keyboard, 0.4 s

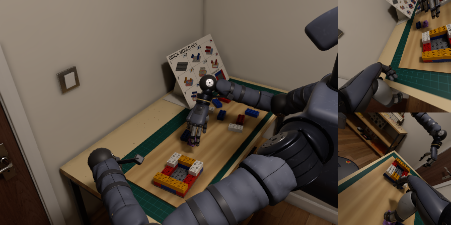R 99 765 977, -1 100 0, -47 0 -88, 74, tips 15 2 124, 24 92 125, 7 91 125, -10 41 64, -22 40 57. L -205 746 716, 0 100 0, 12 0 -99, 42, tips 15 -18 124, 23 -75 125, 7 -75 125, -10 -40 66, -21 -39 60. Camera 852, -2 55 84, 100 4 0

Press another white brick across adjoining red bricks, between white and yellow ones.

R> d102 w83 q3 ring 0 -1 1 little 0 0 2 L> x1
